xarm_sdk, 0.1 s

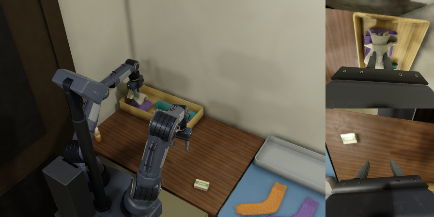R 391 -166 171, 0 0 -100, -19 98 0, 60. L 685 341 117, 8 0 -100, 100 -1 8, 19. Base. Camera -607 -828 1376, 62 47 -63, 57 -82 -5
right.set_servo_cartesian([390.8, -165.9, 171.1, 179.9, 0.3, -169.0])
right.set_gripper_position(466)
left.set_servo_cartesian([685.3, 341.3, 116.7, 175.2, 0.0, 89.7])
left.set_gripper_position(149)
base.move(0.0, 0.0, 0.0)

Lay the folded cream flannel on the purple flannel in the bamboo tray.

right.set_servo_cartesian([390.9, -165.8, 171.1, 179.9, 0.3, -169.0])
left.set_servo_cartesian([685.8, 340.8, 110.7, 175.8, 0.0, 89.7])
left.set_gripper_position(119)
